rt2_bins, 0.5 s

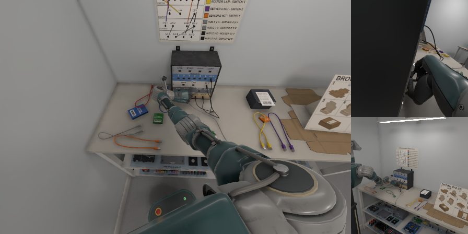R 628 -327 26, 19 -57 -80, -52 -75 41, 0, tips 15 37 106, 18 55 110, 7 45 63, -10 43 56, -22 42 51. Base. Camera 119 -29 633, 53 -22 -82, -37 -93 0

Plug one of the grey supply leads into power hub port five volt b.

0 130 128 128 115 134 129 254 128 128 128 128 128 128 128 128 128 128 128 128 128 128 128 128 128 128
